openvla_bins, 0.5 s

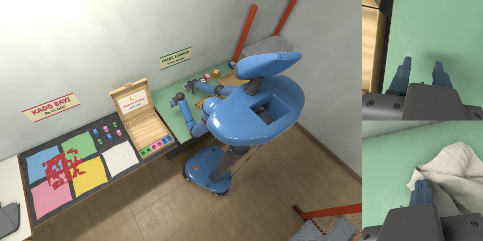R 55 -379 1980, -37 0 93, 84 -43 33, 0. L -66 -144 1651, -26 23 94, 84 -43 33, 40. Base. Camera 2323, 5 -54 -84

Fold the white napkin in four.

129 125 125 131 128 130 87 128 128 128 128 128 128 109 128 128 128
